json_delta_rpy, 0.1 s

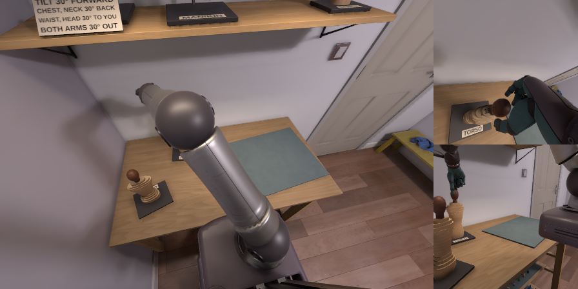R 622 198 270, -1 0 -100, 75 -66 -1, 35, tips 15 12 124, 15 81 125, 6 44 74, -10 40 66, -21 39 60. Base. Camera 16 140 805, 61 -13 -78, -21 -98 0

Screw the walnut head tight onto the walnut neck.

{"arm": {"position": {"x": -0.4, "y": -0.1, "z": -0.6}, "rotation": {"roll": 0.0, "pitch": 0.1, "yaw": 9.8}}}
